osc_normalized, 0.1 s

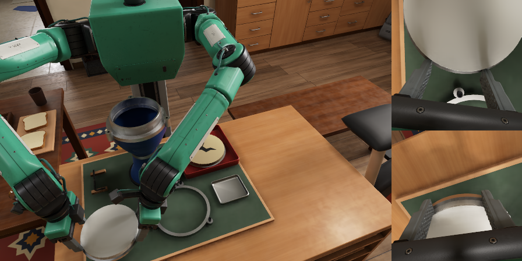R 701 -247 69, 1 9 -100, -100 7 0, 67. L 711 -85 64, -2 -39 -92, -100 7 0, 67. Base. Camera 1113 7 753, -72 14 -68, 23 97 -4

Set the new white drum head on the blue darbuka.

[0.000, -0.001, 0.127, 0.000, 0.000, 0.000, -0.22, 0.002, 0.000, 0.125, 0.000, 0.000, 0.000, -0.22, 0.000, 0.000, 0.000]
